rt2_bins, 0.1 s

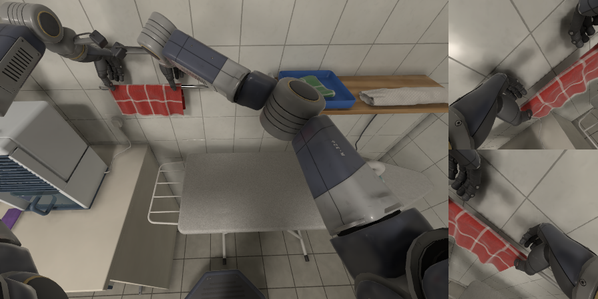R 683 129 1271, 21 2 -98, 97 8 21, 36, tips 15 21 125, 21 72 125, 4 72 125, -13 73 121, -27 75 109. L 689 321 1271, 7 -1 -100, -99 15 -7, 36, tips 15 -21 124, 21 -72 125, 4 -73 126, -12 -73 122, -28 -75 109. Base. Camera 113 -3 1585, 64 -4 -77, -7 -100 0

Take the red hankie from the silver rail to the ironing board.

0 128 128 125 128 128 128 159 128 128 128 128 128 128 128 128 128 128 128 128 128 128 128 128 128 125 128 129 129 160 128 128 128 128 128 128 128 128 128 128 128 128 128 128 128 128 128 128
